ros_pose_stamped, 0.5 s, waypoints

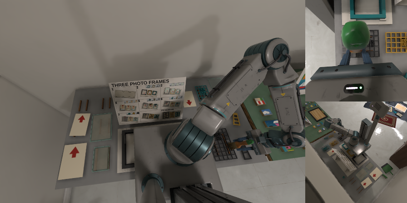R 49 -325 92, 4 48 -88, 100 5 7, 35. Base. Head -6 62. Camera -13 143 798, 47 -5 -88, -10 -99 0
pose: {position: {x: 0.0491, y: -0.3245, z: 0.0915}, orientation: {x: -0.660, y: -0.709, z: -0.193, w: 0.155}}
gripper: {position: 0.0347}
base: {forward: 0.0000, left: 0.0000, turn_left: 0.000}
head: {pan: -0.103, tilt: 1.083}

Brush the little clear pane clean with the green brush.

pose: {position: {x: 0.0635, y: -0.3240, z: 0.0808}, orientation: {x: -0.660, y: -0.709, z: -0.192, w: 0.156}}
gripper: {position: 0.0247}
base: {forward: -0.0001, left: 0.0000, turn_left: 0.000}
